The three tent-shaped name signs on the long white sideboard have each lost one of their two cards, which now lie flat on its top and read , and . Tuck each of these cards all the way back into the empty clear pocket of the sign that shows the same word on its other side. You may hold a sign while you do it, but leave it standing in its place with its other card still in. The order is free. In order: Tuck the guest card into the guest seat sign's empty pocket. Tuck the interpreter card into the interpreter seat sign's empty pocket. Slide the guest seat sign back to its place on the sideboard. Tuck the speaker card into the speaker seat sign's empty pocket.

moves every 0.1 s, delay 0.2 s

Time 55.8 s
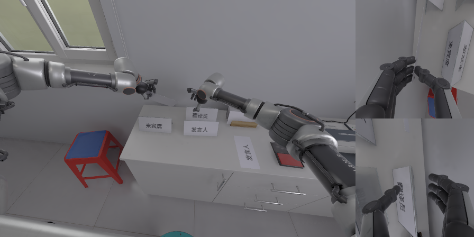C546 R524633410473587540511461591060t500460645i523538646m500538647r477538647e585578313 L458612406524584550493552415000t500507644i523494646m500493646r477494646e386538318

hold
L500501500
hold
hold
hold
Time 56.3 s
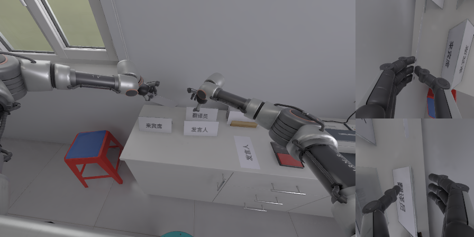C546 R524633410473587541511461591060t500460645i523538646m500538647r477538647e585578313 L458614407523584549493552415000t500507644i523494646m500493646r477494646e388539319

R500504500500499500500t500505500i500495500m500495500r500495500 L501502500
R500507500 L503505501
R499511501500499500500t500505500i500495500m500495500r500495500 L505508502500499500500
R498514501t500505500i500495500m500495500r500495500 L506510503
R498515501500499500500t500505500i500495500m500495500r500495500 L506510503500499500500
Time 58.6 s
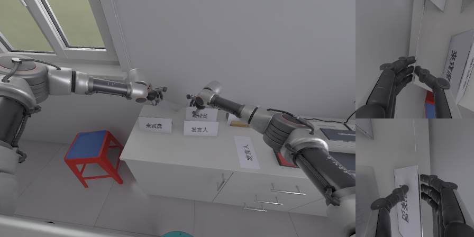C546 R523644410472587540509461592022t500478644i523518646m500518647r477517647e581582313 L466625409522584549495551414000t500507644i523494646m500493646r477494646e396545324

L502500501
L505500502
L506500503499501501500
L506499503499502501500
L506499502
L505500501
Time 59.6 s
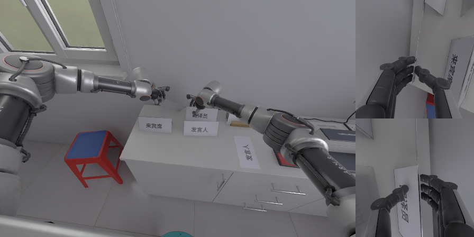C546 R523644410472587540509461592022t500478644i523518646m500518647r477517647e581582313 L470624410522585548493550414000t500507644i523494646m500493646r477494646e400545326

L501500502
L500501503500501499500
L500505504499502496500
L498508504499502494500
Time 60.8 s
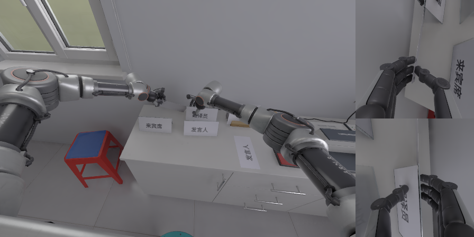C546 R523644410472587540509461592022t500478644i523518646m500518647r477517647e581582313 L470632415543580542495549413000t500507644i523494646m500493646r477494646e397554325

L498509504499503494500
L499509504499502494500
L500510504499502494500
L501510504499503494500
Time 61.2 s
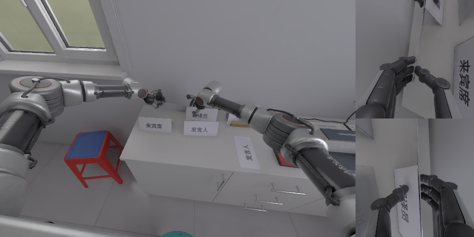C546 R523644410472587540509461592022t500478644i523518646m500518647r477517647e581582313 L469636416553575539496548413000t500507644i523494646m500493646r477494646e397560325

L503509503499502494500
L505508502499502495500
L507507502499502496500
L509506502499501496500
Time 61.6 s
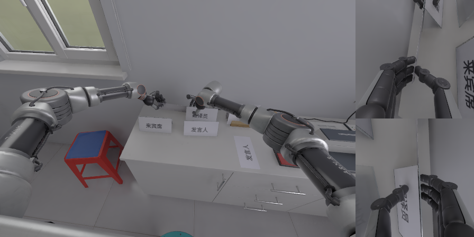C546 R523644410472587540509461592022t500478644i523518646m500518647r477517647e581582313 L470640418561570536498547412000t500507644i523494646m500493646r477494646e398569325

L508505501499501497500
L506505501499501498500
hold
L501501500500500499500
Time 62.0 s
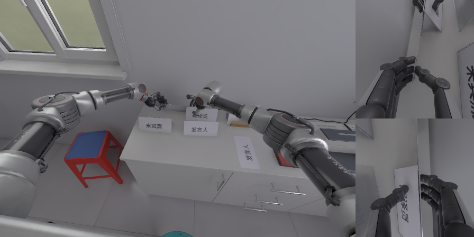C546 R523644410472587540509461592022t500478644i523518646m500518647r477517647e581582313 L473643418566567534498546411000t500507644i523494646m500493646r477494646e402574325

L500500500
hold
L501500500
L505500499
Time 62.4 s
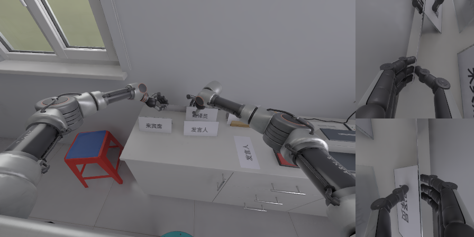C546 R523644410472587540509461592022t500478644i523518646m500518647r477517647e581582313 L474643418567566533498546411000t500507644i523494646m500493646r477494646e403576325

L511500499
L517500499e510495505
L521500498
Rt500511497i500493498 L524500498
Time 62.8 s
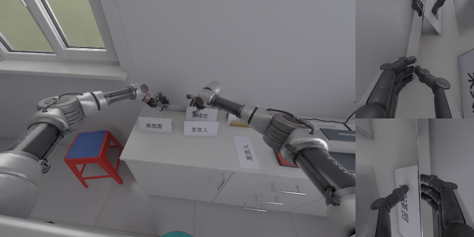C546 R523644410472587540509461592022t500478644i523518646m500518647r477517647e581582313 L478643418567566533498546411000t500507644i523494646m500494646r477494646e404576325

L525501498
L525501497
L524500497
L524500498
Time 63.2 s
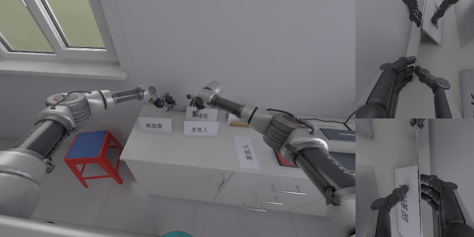C546 R523644410472587540509461592022t500478645i523518646m500518647r477517647e581582313 L488643417567566533498546411000t500507644i523494646m500494646r477494646e409574327

L523500498
L519500498r500508496
L513501499
L507500500e507496502
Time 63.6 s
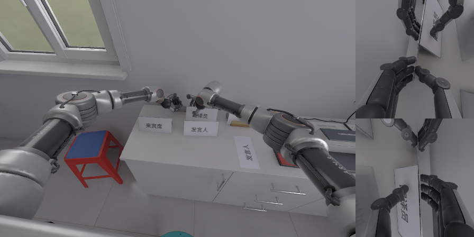C546 R523644410472587540509461592022t500478645i523518646m500518647r477517647e581582313 L498644416567566533498546411000t500507644i523495646m500494646r477494646e415574329

hold
hold
L500501500
hold
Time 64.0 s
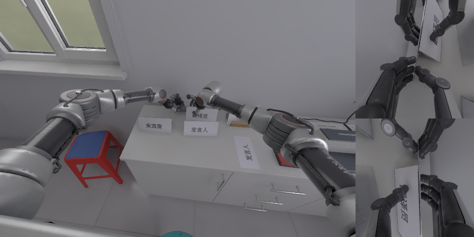C546 R523644410472587540509461592022t500478645i523518646m500518647r477517647e581582313 L501644416567566533498546411000t500507644i523495646m500494646r477493646e418573330

hold
Lt500495498i500503499m500502499r500504498
Lt500501500i500501500m500501500r500501500
Li500499500m500499500r500499500
Lt500501500i500498500m500498500r500498500
Lt500502500i500497500m500497500r500498500
Lt500503500i500497500m500497500r500497500
Lt500507500i500494500m500494500r500494500
Li500494500
hold
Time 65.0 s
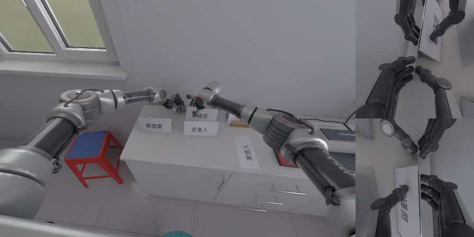C546 R523644410472587540509461592022t500478645i523518646m500518647r477517647e581582313 L501644416567566533499546411002t500511645i523492646m500491646r477491646e418573330

Li500497501m500498501
L499500500
L498500500
L491500501
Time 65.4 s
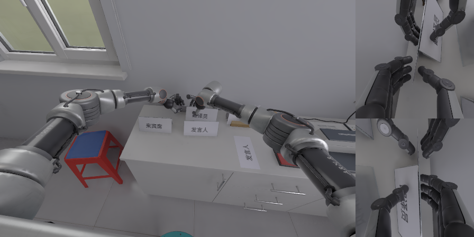C546 R523644410472587540509461592022t500478645i523518646m500518647r477517647e581582313 L501644416567566533499546411013t500516645i523486646m500486646r477486646e418573330

L482500503
L473501504
L469502503
Ri500493497m500492497r500493498 L472506501
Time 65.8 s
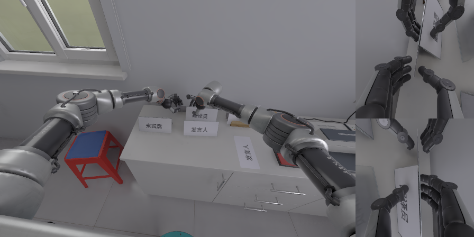C546 R523644410472587540509461592022t500478645i523518646m500518647r477517647e581582313 L496644416567566533499546411014t500517645i523485647m500485647r477485646e415573329

L482513499
L493517497
L500518496
L508513496e507503502
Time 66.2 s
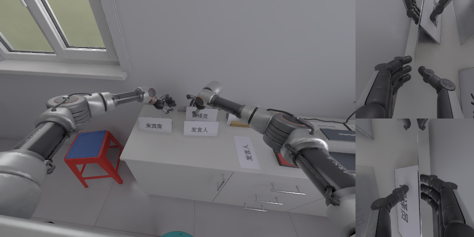C546 R523644410472587540509461592022t500478645i523518646m500517647r477517647e581582313 L486647417567566533498546411014t500517645i523485647m500485647r477485646e409577327

L516507496
L522502497
L524500497
L524500498
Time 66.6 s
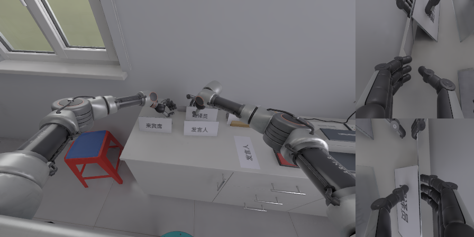C546 R523643410472587540509461592022t500478645i523518646m500518647r477517647e581582313 L489652415567566533499546411014t500517645i523485647m500485647r477485646e411579327

L523500498
L520500498
L515500498
L510501499
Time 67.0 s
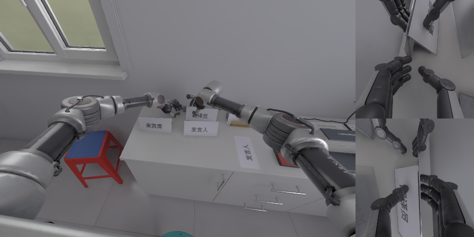C546 R523643410472587540509461592022t500478645i523518646m500518647r477517647e581582313 L499652414567566533498546411014t500517645i523485647m500485647r477485646e418578328

L506501499
L504500500
L503500500i500499500
hold
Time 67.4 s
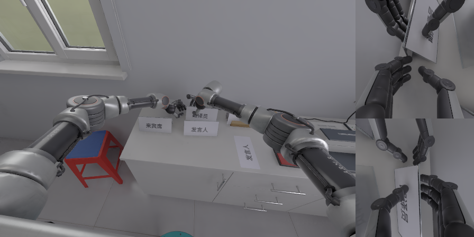C546 R523643410472587540509461592022t500478645i523518646m500518647r477517647e581582313 L503652413567566533499546411014t500517645i523486647m500485647r477485646e421578329

hold
Li500498501
Rt500506498i500496499m500496499r500497499 L499498500t500505500i500491501m500494500r500494500
Rt500499500i500499500m500499500r500499500 L494496501t500511500i500484501m500489500r500489500
Ri500501500m500501500r500501500e498505499 L493495502t500516500i500477500m500484500r500484500
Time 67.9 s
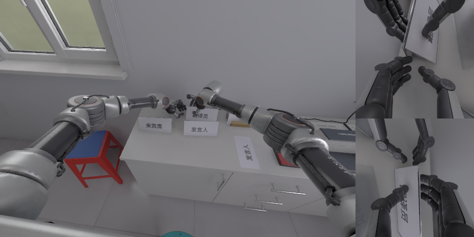C546 R524643410472587540509461592022t500478645i523518646m500517647r477517647e581582313 L504652413567566533499546411014t500517645i523486646m500485647r477485646e421578329

Rt500498500i500502500m500502500r500502500e495515496 L496498501t500518500i500478499m500482500r500482500
Rt500498500i500502500m500502500r500502500e492522494 L499500500t500514500i500488500r500486500
Rt500497500i500503500m500503500r500503500e489523493 Lt500509500i500496500r500492500
Rt500491500i500508500m500510500r500511500e487521493
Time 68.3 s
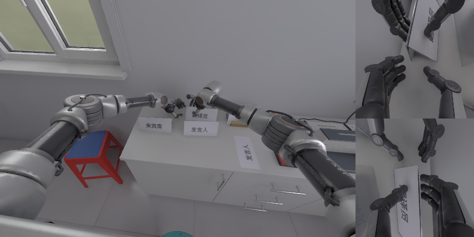C546 R523644410472587540509461592026t500476645i523520646m500519647r477519647e581585312 L502651414567566533499546411043t500531645i523465647m500470647r477470647e419577329

Rt500484500i500514500m500515500r500515500e485520493 Li500501500m500498500
Rt500482500i500517500m500518500r500518500e483519494
R500500500t500482500i500519500m500518499r500518499 L495493500
R500499500t500482500i500519500m500518499r500519499e495505498 L488483501e487485501
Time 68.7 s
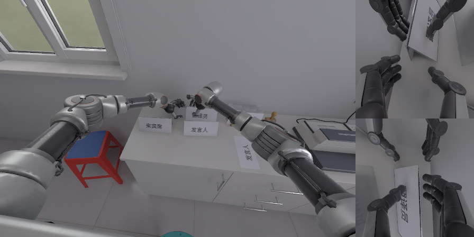C546 R523644410471587540509461592042t500468645i523528647m500528647r477528647e575594309 L502651413567566533499546411058t500539645i523461647m500463647r477462647e419577329

R500493501t500481500i500519500m500519500r500519500 L485472502e483477502
R499488500t500482500i500518500m500518500r500518500 L487464501
R500480500t500488500 L488460500500500501500
R501474500 L488461498
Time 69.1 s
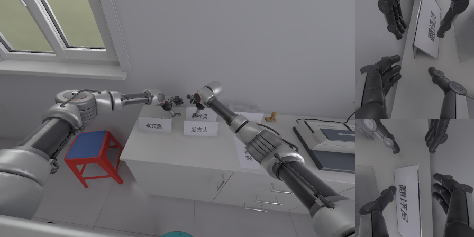C546 R523643410472587540509461592086t500447645i523551647m500551647r477551647e572597308 L498644414567566533499546411059t500539645i523461647m500462647r477462647e414571329

R501468499 L485466493499500503500
R501463498e503492503 L480474486499499506500e479464495
R502458496e509484505 L475481479499498508500e479459491
R503457494 L471487474498498509500e478459489
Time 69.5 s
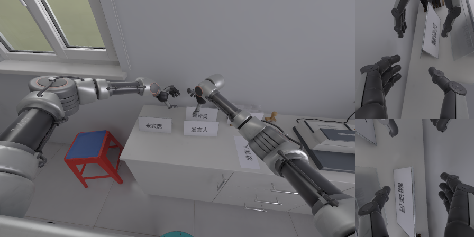C546 R523632410472587540509461592108t500436645i523562647m500562647r477562647e574594309 L492628413565568533498546411059t500539645i523461647m500462647r477462647e405559328

R507463490500500499500 L469490471498497510500e475467486
R511475483500500498500 L469492470498497511500e472479484
R515487475501501498500 L469493471498497511500e469493483
R521500467501502497500 L470493472498497511500e470498483
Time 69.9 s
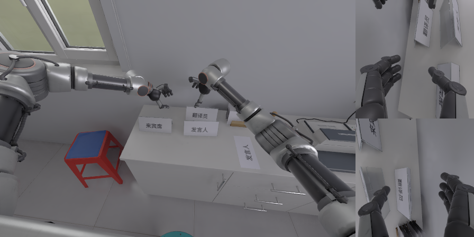C546 R525614407473587541509460591109t500435645i523563647m500562647r477562647e579589311 L479621402554576535496544410059t500539645i523461647m500462647r477462647e395542323

R524509462501502497500 L473496475498498510500e477495485
R525513459501502497500e537520475 L478501479498498508500e483498489
R526515458501502496500e539516473 L486511486498499506500e488510494
R525515458501502496500e536515472 L493520493
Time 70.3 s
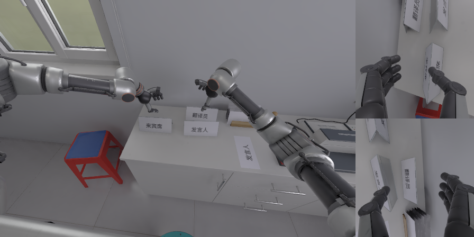C546 R534612394477587544510457590109t500435645i523563647m500562647r477562647e592596304 L466618390540584535493541409059t500539645i523461647m500462647r477462647e383539316

R525515459501502496500 L498524499
R525515459501501496500 L500525501500499501500
R526514458501502496500 L501523501
R526514458501502496500 L502518501500500500500
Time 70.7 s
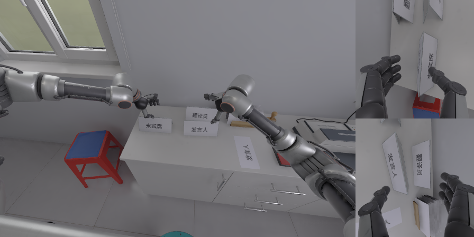C546 R545618376484587547510454588109t500435645i523563647m500562647r477562647e608603292 L462625386536587534492539408059t500539645i523461647m500462647r477462647e380544315

R525514458501502496500 L501510501
R525514458500502496500
R525514458501502496500 L500500500
R525514458501502496500
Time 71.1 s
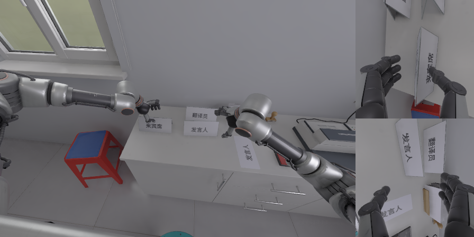C546 R556623358490586550510451586109t500435645i523563647m500562647r477562647e621608277 L463633386535587534492539408059t500539645i523461647m500462647r477462647e381548316

R525514458501502496500
R525514459501502496500
R519511469501502497500
R511506482
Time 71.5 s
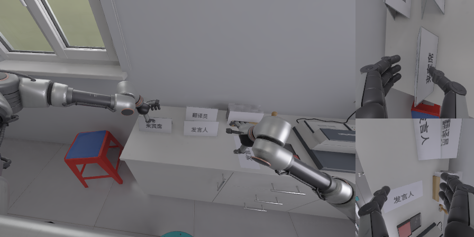C546 R568629340497585553510448585109t500435645i523563647m500562647r477562647e632608259 L463633386535587534492539408059t500539645i523461647m500462647r477462647e381548316

R506504490e502503487
R505503492500500499500e496509488
R502501494501500498500e488521488
R495496500503498498500e454557485
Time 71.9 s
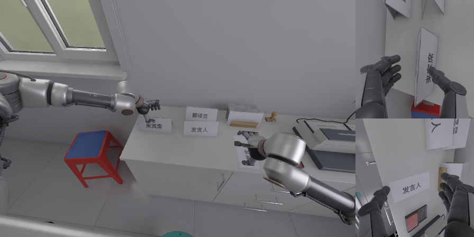C546 R574632330500584554510447584109t500435645i523563647m500562647r477562647e638607248 L463633386535587534492539408059t500539645i523461647m500462647r477462647e381548316

R502501495502500499500e420582473
R512508486499503499500e411573467
R512509485498503498500e428546476
R510508486500502498500e429533480
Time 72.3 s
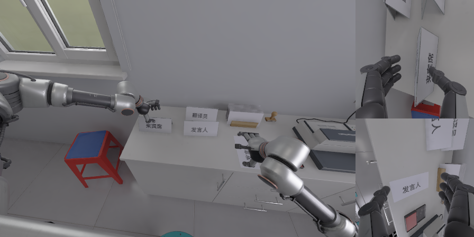C546 R574632328500583556508444583109t500435645i523563647m500562647r477562647e619628239 L463633386535587534492539408059t500539645i523461647m500462647r477462647e381548316

R513512482501502497500e402532476
R515520478501503496500e388524476
R511529484e422509475
R506534495e468500474
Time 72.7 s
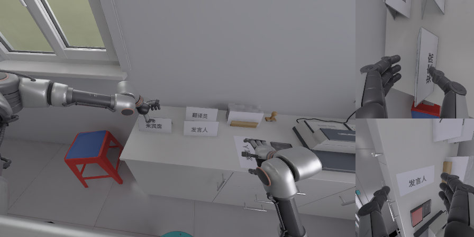C546 R580636321502583556509444583109t500435645i523563647m500562647r477562647e584646228 L462633386535587534492539408059t500539645i523461647m500462647r477462647e381548316

R505536503500501498500e491498477
R502535506
R500529506
R499523505
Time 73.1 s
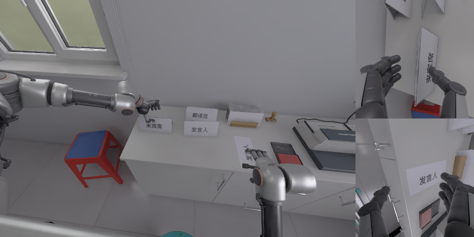C546 R584650317505583556509444582109t500435645i523563647m500562647r477562647e564648217 L463633386535587534492539408059t500539645i523461647m500462647r477462647e381548316

R500518504
R500512502
R500506501
hold
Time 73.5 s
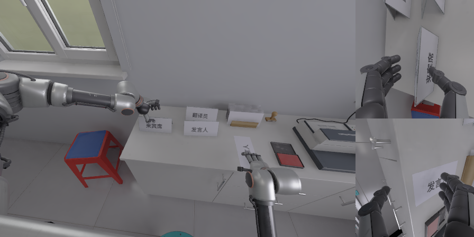C546 R584660320506583556509444582109t500435645i523563647m500562647r477562647e563648213 L463633386535587534492539408059t500539645i523461647m500462647r477462647e381548316

hold
hold
hold
L500504500t500496500i500504500m500504500r500504500
L500508500t500495500i500505500m500505500r500505500
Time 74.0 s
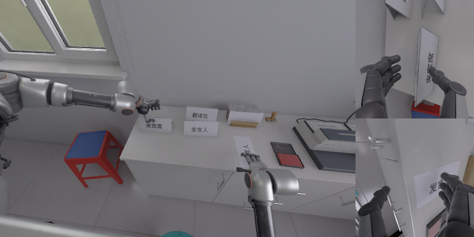C546 R584662320506583556509444582109t500435645i523563647m500562647r477562647e563648212 L463633386535587534492539408059t500539645i523461647m500462647r477462647e381548316

L499512499t500495500i500505500m500505500r500505500
L499514499t500495500i500505500m500505500r500505500
L499515499t500495500i500505500m500506500r500505500
L500514499t500495500i500505500m500506500r500505500
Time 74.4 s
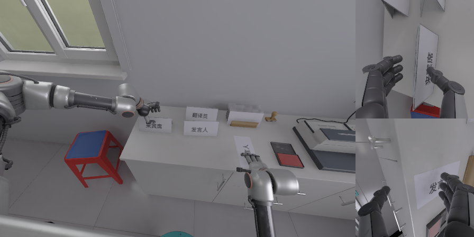C546 R584662320506583556509444582109t500435645i523563647m500562647r477562647e563648212 L462637386535587534492539408051t500535645i523466647m500467647r477467647e381550317

L500512499t500494500i500505500m500506500r500505500
L500508500t500494500i500505500m500506500r500505500e501502502
L500505500t500494500i500505500m500506500r500505500
L500503500t500494500i500505500m500506500r500505500
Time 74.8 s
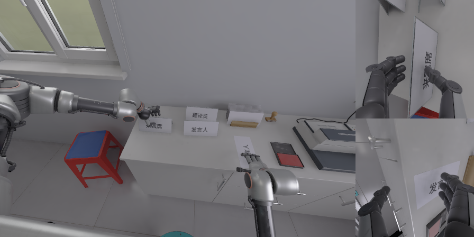C546 R584662320506583556509444582109t500435645i523563647m500562647r477562647e563648212 L462643386535587534492539408038t500529645i523472647m500474647r477473647e382554317

Lt500494500i500505500m500506500r500505500
Lt500500499i500505500m500506500r500505500
Lt500502500i500505500m500501500r500505500
Li500505500m500501499r500505500
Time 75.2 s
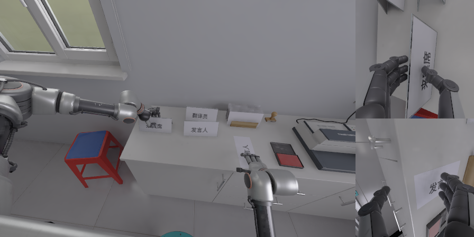C546 R584663320506583556509444582109t500435645i523563647m500562647r477562647e563647212 L462644386535587534492539408026t500523645i523478647m500480647r477479647e382555317

Li500505500r500502500
Lt500497499i500501499m500503499
Lt500492498i500502499m500505499r500503499
Lt500487496i500505498m500507498r500506498
L500500501t500487496i500506498m500507498r500507498
L500500503t500488496i500507498m500508498
L501500507r500508498
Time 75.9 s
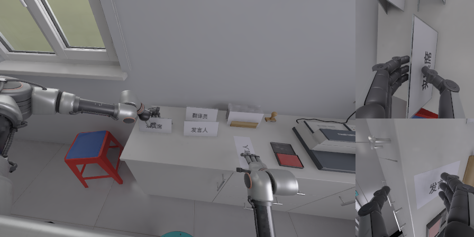C546 R584663320506583556509444582109t500435645i523563647m500562647r477562647e563647212 L462644386535587534492539408023t500523645i523482647m500482647r477482647e382555317

L502500510
L502501515
L502501518
R500500500 L502501521
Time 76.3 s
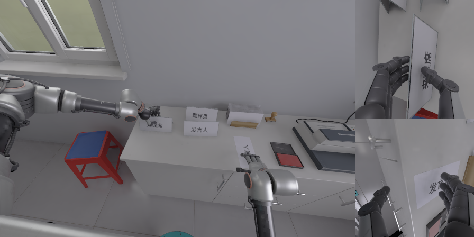C546 R584663320506583556509444582109t500435645i523563647m500562647r477562647e563648212 L463644388535587534492539408022t500522644i523483646m500483647r477483647e384555319

L502501523
L503501524e517499509
L503501524e520498509
L503501524e517503508
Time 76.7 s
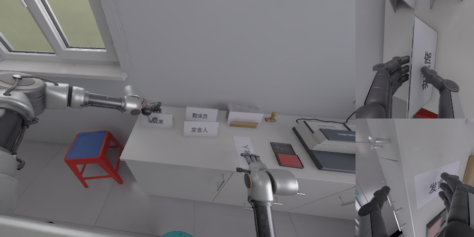C546 R584663320506583556509444582109t500435645i523563647m500562647r477562647e563647212 L464644397535587534492539408022t500522644i523483646m500483647r477483647e390555322

L502501524501501500500e517506508
L502501523
L502501521
L502501517
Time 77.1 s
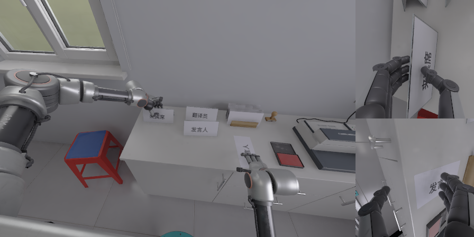C546 R584662320506583556509444582109t500435645i523563647m500562647r477562647e563648212 L465644407535587534491539408022t500522644i523483646m500483647r477483647e398555326

L501501514
L501501511
L501501508
hold
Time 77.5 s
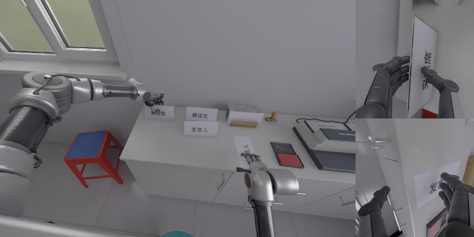C546 R584662320506583556509444582109t500435645i523563647m500562647r477562647e563648212 L465644415536587534491539408022t500522644i523483646m500483647r477483647e404558328

L500501502
hold
hold
hold
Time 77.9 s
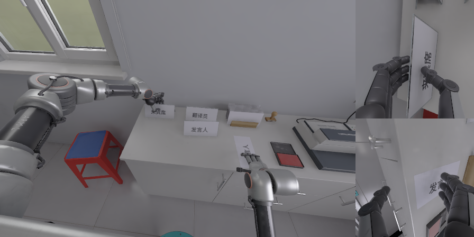C546 R584662320506583556509444582109t500435645i523563647m500562647r477562647e563648212 L466644417535587534491539408022t500522644i523483646m500483647r477483647e406559328

R500505502 Lt500494499i500503499m500504499r500504499
R501510505 Lt500501500i500501500m500501500r500501500
R501513506 L500500501i500499500m500499500r500499500
R500513505 L500498501t500501500i500498500m500498500r500498500
R500511502 L500491501t500502500i500497500m500497500r500497500
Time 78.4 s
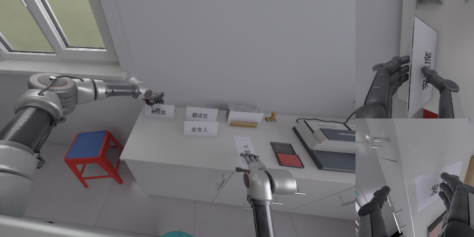C546 R584665321506583556509444582109t500435645i523563647m500562647r477562647e563648212 L466644417535587534491539408024t500524645i523482647m500482647r477482647e406559329

R500507498 L500482500t500503500i500497500m500497500r500497500
R499504491 L500474499t500509500i500490500m500490500r500489500
R498503485 L502470498t500514500i500485499m500485499r500485499e495480498
R498502480i500497500 L504464497t500514500i500485499m500485499r500485499e496476499
